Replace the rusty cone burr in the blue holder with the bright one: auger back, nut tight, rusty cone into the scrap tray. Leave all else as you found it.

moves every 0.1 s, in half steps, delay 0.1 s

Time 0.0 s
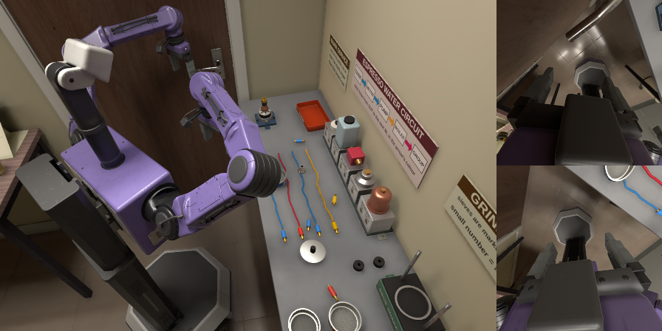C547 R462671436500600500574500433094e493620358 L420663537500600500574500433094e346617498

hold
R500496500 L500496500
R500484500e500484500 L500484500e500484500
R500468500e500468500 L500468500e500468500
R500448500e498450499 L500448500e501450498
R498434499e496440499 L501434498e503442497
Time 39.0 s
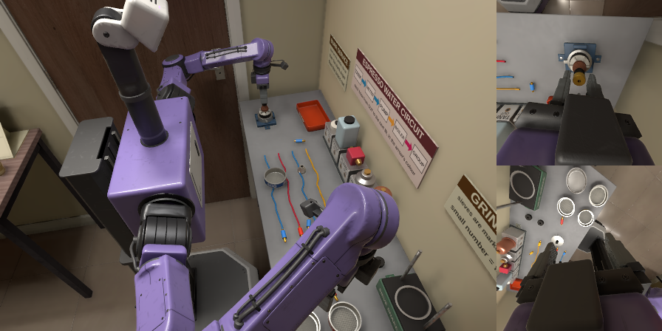C547 R530643308500600500432500427094e466620265 L500693523500600500522500597033e417651525

L498500499500578500484
L500500500500536500500
L501500498500502500500
L501500498500452500500
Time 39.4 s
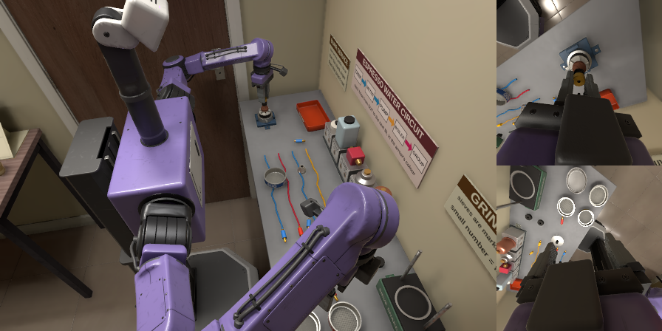C547 R530643308500600500432500427094e466620265 L499693524500600500552500585024e417651525

L501500498500404500492
L501500498500368500500
L501500498500352500500
L501500498500346500500
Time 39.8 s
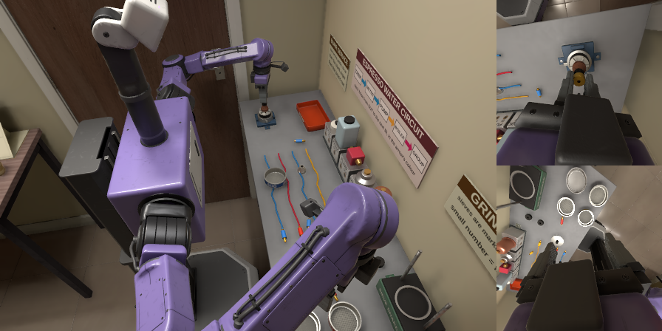C547 R530643308500600500432500427094e466620265 L499693523500600500508500600024e417650525

L501500498500344500500
L500500500501342498500
L500500500500342500500
L500500500500342500500
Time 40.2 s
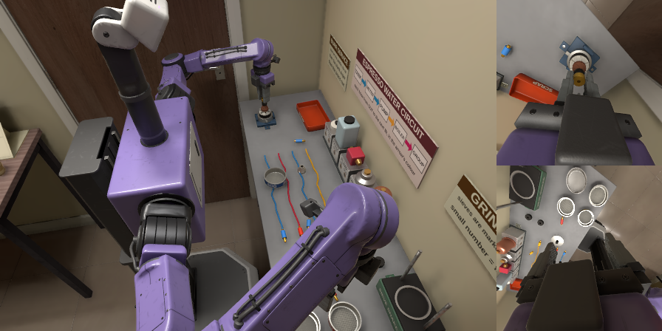C547 R530643308500600500432500427094e465620265 L500693523500600500425500566024e416649525

L500500500500342500500
L500500500500340500500
L500500500500340500500
L500500500500340500500
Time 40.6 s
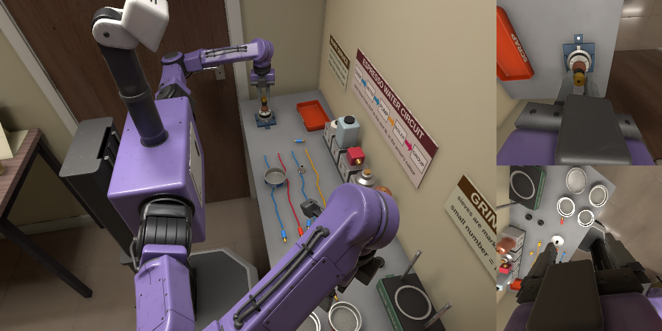C547 R530643308500600500432500427094e465620265 L500693523500600500400500499024e416648525

L498498499500342500500
L498498499500342500500
L498498499500342500500
L498498499500342500500
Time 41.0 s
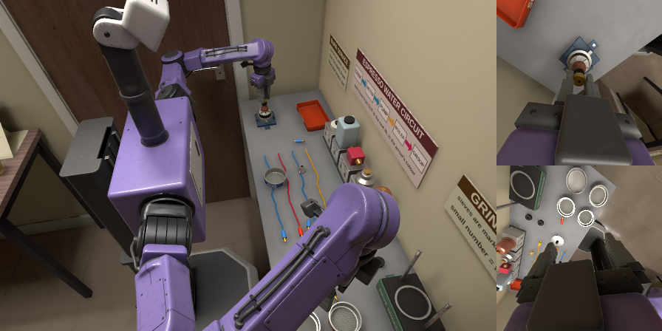C547 R530643308500600500432500427094e465620265 L500693523500600500442500418024e416646525

L498498499500342500500
L498496499500342500500
L496496499500342500500
L496494499500342500500
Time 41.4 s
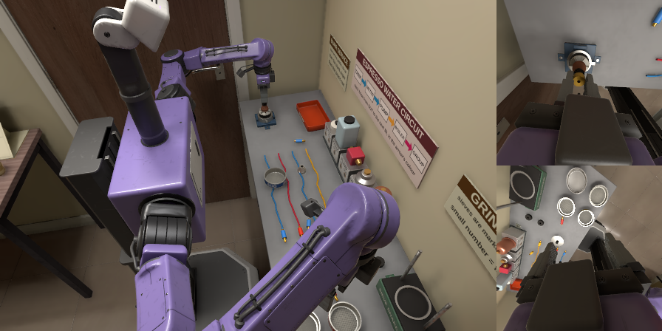C547 R530643308500600500432500427094e466620265 L500693523500600500522500402024e416645525

L497494497500342500500
L497494497500342500500
L497492497500342500500
L497492497500342500500
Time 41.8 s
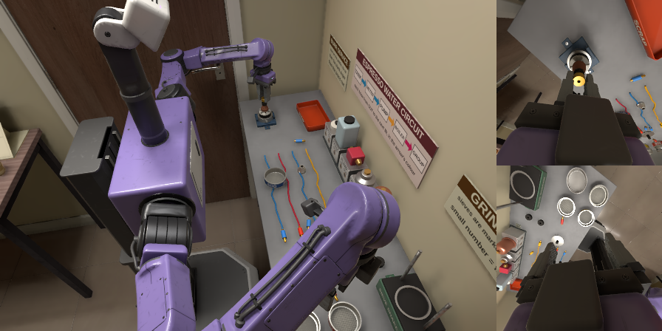C547 R530643308500600500432500427094e465620265 L500693524500600500587500451024e416645525

L497490497500346500500
L499490498500368500500
L499490498500398500500
L499490498500436500500
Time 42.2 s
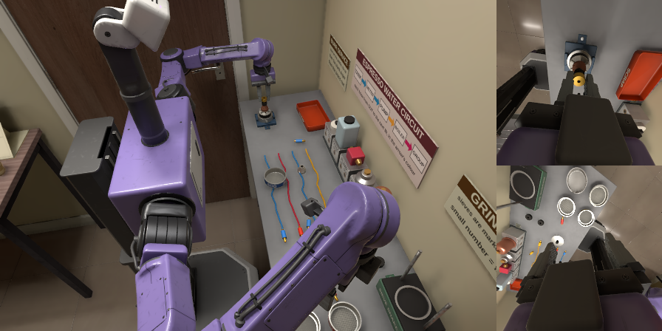C547 R530643308500600500432500427094e466620265 L500693524500600500598500522024e416644525

hold
hold
hold
hold
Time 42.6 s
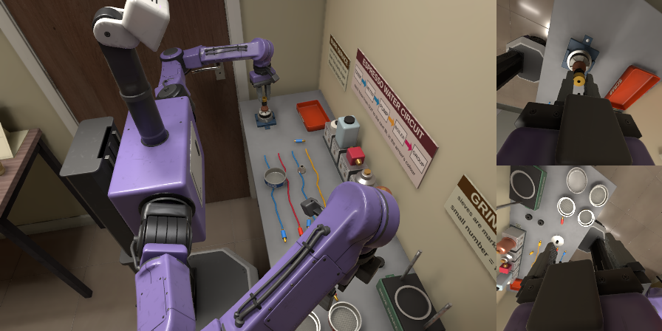C547 R530643308500600500432500427094e466620265 L500693524500600500593500536024e416644525

hold
L499498498
hold
hold
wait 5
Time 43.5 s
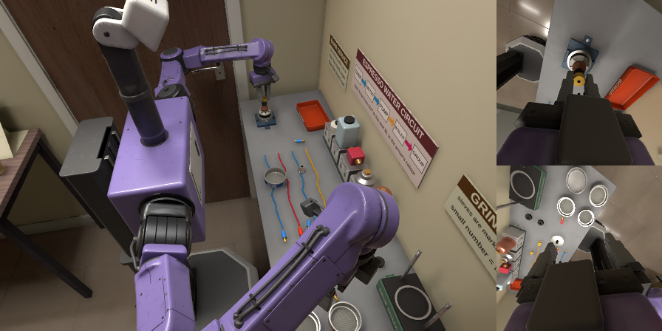C547 R530643308500600500432500427094e466620265 L500693524500600500593500536024e416644525

L501498498500502500510
L499494498500516500509
L499492498500538500500
L498494499500578500500
L500498500500612500500
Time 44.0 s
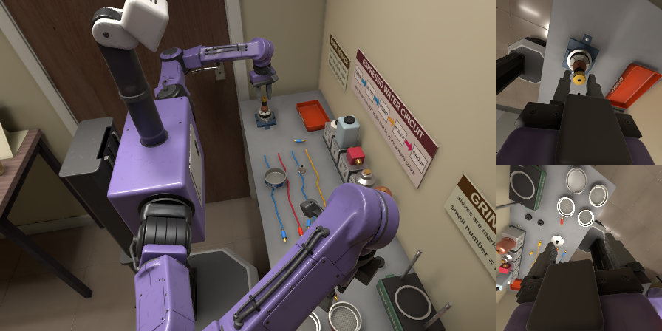C547 R530643308500600500432500427094e465620265 L500692523500600500597500526033e416644525

L500500500500638500500
L500500500500650500500
L500500500500656500500
L500500500500658500500
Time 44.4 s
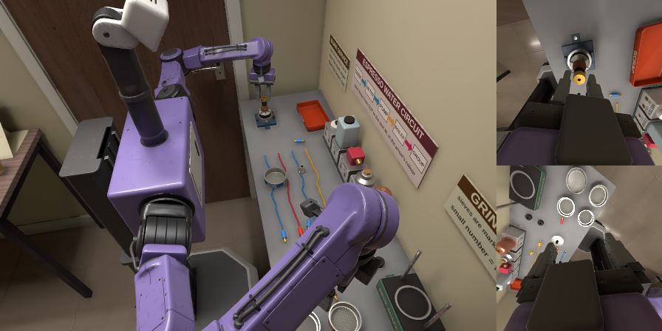C547 R530643308500600500432500427094e465620265 L500692523500600500590500457033e416645525

L500500500500658500500
L500500500500658500500
L500500500500658500500
L500502500502660501500
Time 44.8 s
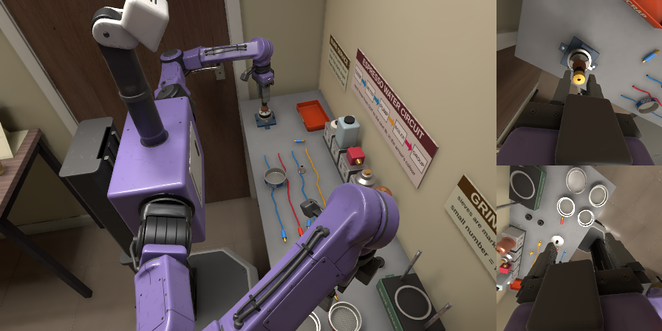C547 R530643308500600500432500427094e466620265 L500692523500600500529500404033e416646525

L500502500502660501500
L500502500502658501500
L500500500500658500500
L500500500500658500500
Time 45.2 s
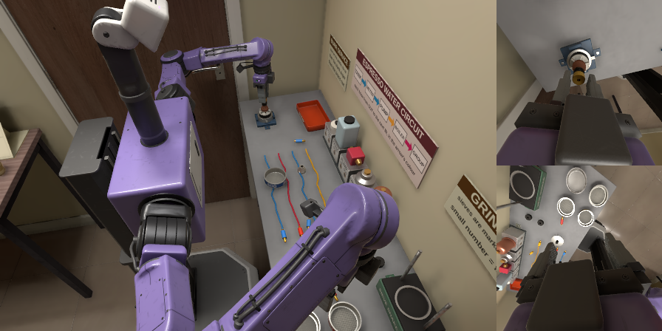C547 R530643308500600500432500427094e466620265 L500692523500600500448500415033e416646525

L500500500500658500500
L500500500500658500500
L500500500500658500500
L500500500500658500500
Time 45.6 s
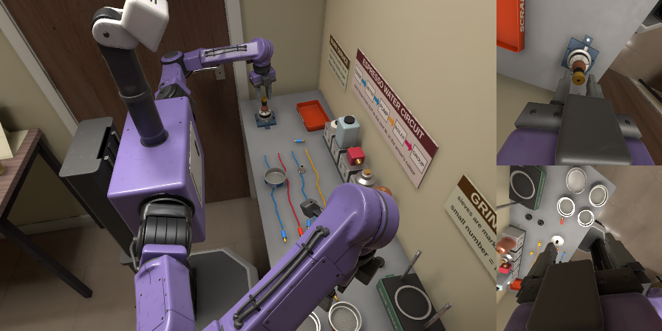C547 R530643308500600500432500427094e466620265 L500692523500600500402500481033e416647525

L500502500500658500500
L500502500500658500500
L500502500500658500500
L500500500500658500500
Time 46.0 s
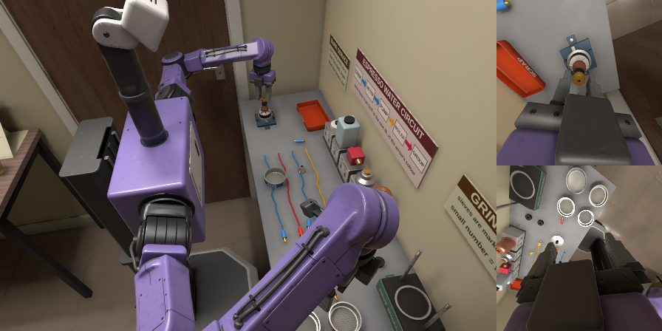C547 R530643308500600500432500427094e466620265 L500692523500600500420500561033e417648525

L500500500501660498500
L498500499501660498500
L498500499500658500500
L500500500500652500500
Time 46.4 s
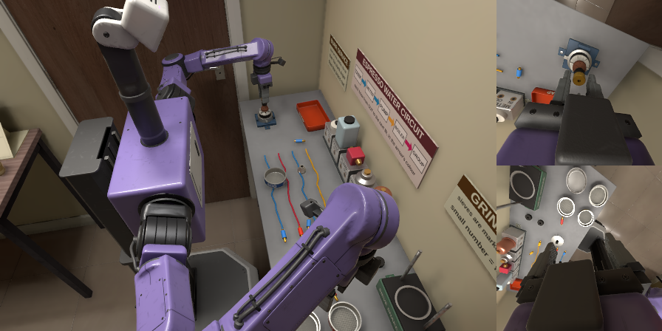C547 R530643308500600500432500427094e466620265 L500692523500600500492500600033e416650525

L500500500500618500500
L500500500500576500484
L500500500500536500500
L500500500500502500500
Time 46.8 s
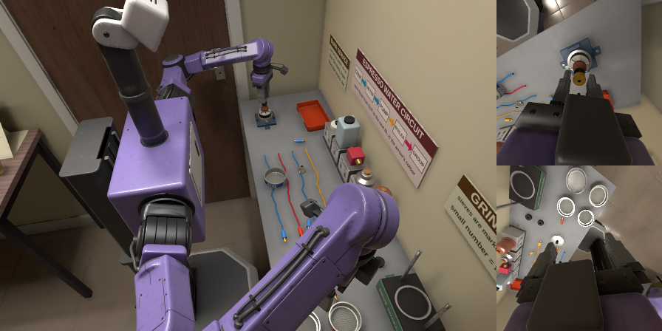C547 R530643308500600500432500427094e466620265 L500692524500600500550500587024e417651525

L501500498500452500500
L501500498500404500500
L501500498500368500493
L501500498500352500500
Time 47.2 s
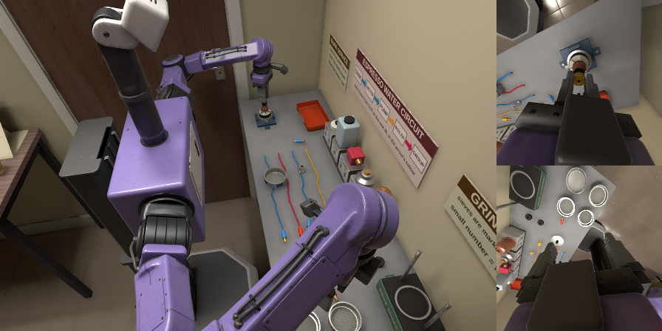C547 R530643308500600500432500427094e466620265 L500692523500600500527500596023e417650525

L501500498500346500500
L501500498500344500500
L500500500500342500500
L500500500500342500500
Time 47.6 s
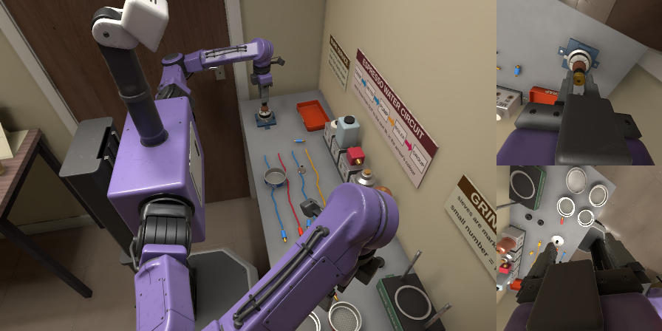C547 R530643308500600500432500427094e466620265 L500692523500600500449500586023e416648525

L500500500500342500500
L500500500500342500500
L500500500500340500500
L500500500500340500500
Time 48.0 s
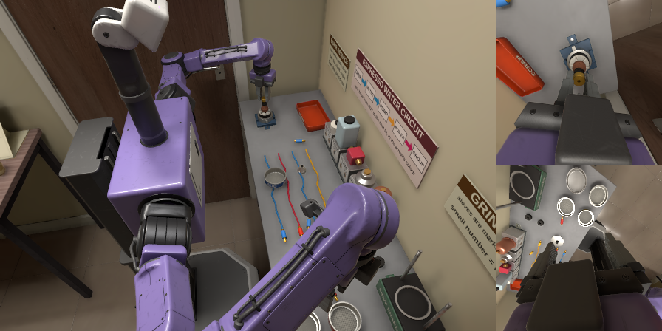C547 R530643308500600500432500427094e465620265 L500692523500600500402500520023e416647525

L498500499500342500500
L498500499500342500500
L500500500500342500500
L498498499500342500500
